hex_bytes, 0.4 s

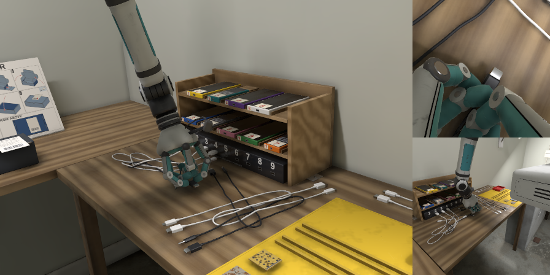R -67 444 890, 29 89 -36, -95 21 -25, 14, tips 0 -14 132, -21 7 91, 10 14 131, 13 0 116, 11 -10 115. Base. Camera 459, -2 34 94, 100 7 0

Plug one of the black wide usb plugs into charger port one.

8058027FC800800800FFF800800800800800800800800800800800800800800800800800800
